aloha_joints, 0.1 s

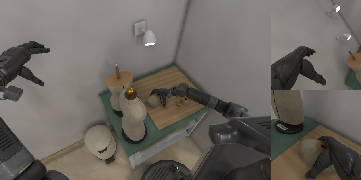R joints 3 48 -7 102 52 -47 25, 466 -333 753, 9 36 -93, 99 -11 6, 96, tips 15 -19 119, 21 112 120, 4 114 122, -12 114 118, -28 111 97. L joints 100 22 -30 51 87 -77 -29, 643 144 1317, 33 -47 -82, -47 67 -57, 96, tips 15 12 123, 21 -106 124, 4 -106 125, -13 -107 122, -28 -104 102. Torso joints 270. Base. Camera 164 170 1640, 44 -41 -80, -72 -70 -3
[1.742, 0.388, -0.521, 0.883, 1.520, -1.351, -0.502, 1.00, 0.015, 0.012, 0.123, 0.021, -0.106, 0.124, 0.004, -0.106, 0.125, -0.013, -0.107, 0.122, -0.028, -0.104, 0.102, 0.049, 0.831, -0.130, 1.778, 0.901, -0.822, 0.435, 1.00, 0.015, -0.019, 0.119, 0.021, 0.112, 0.120, 0.004, 0.114, 0.122, -0.012, 0.114, 0.118, -0.028, 0.111, 0.097, 0.270, 0.000, 0.000, 0.000]

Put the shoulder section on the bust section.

[1.743, 0.387, -0.521, 0.879, 1.519, -1.351, -0.504, 1.00, 0.015, 0.012, 0.123, 0.021, -0.106, 0.124, 0.004, -0.106, 0.125, -0.013, -0.107, 0.122, -0.028, -0.104, 0.102, -0.010, 0.830, -0.105, 1.837, 0.857, -0.822, 0.485, 1.00, 0.015, -0.019, 0.119, 0.021, 0.113, 0.120, 0.003, 0.113, 0.122, -0.012, 0.114, 0.118, -0.028, 0.111, 0.098, 0.270, 0.000, 0.000, 0.000]
